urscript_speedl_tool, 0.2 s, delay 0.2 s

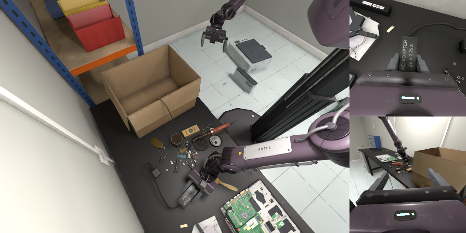R 209 553 725, -20 7 -98, -97 -14 18, 110. L 70 761 28, -49 72 -49, -71 0 71, 45. Camera 1530, 0 88 48, 100 0 0

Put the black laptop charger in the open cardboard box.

speedl(in_tool([0.000, 0.000, 0.000, 0.00, 0.00, 0.00]), a=5) # right
rq_move(0) # right
speedl(in_tool([0.110, 0.016, -0.108, 0.00, 0.25, 0.01]), a=5) # left
rq_move(174) # left
